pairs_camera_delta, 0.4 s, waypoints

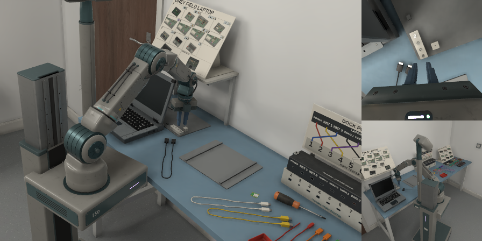R 5 10 1926, -11 88 46, 93 -8 37, 20. Base. Camera 1013, 8 -87 -48

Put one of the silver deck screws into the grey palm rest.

position x=-2 y=+8 z=+16 rotation rx=+1.4 ry=-1.0 rz=-1.8 | base forward=+0 left=+0 turn_left=+0.0
